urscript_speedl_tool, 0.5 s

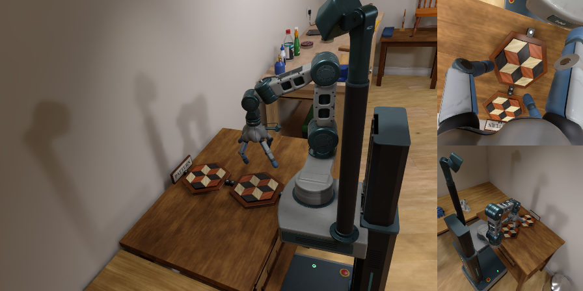R 40 796 1110, -1 100 0, -85 -1 -52, 90, tips 0 -54 157, 124 0 138, 0 55 157, -124 0 138. Base. Camera 968, -9 54 84, 99 16 0

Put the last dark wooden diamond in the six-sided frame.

speedl(in_tool([0.002, 0.003, 0.000, 0.01, -0.01, -0.01]), a=5)
rq_move(112)
set_thumb([0.000, 0.000, 0.000])
set_index([0.000, 0.000, 0.000])
set_middle([0.000, 0.000, 0.000])
set_ring([0.000, 0.000, 0.000])
set_base([0.000, 0.000, 0.000])
